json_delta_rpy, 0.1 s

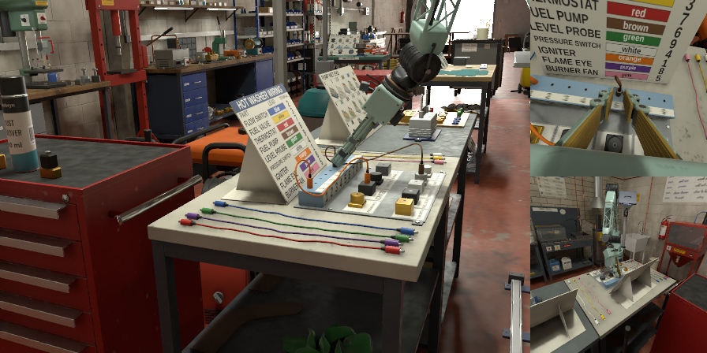R 645 -454 938, 61 -2 -79, 0 -100 3, 26. Base. Camera 231 980 1315, 40 -87 -28, -91 -41 -3

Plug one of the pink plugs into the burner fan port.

{"arm": {"position": {"x": -8.5, "y": 0.0, "z": 10.7}}}
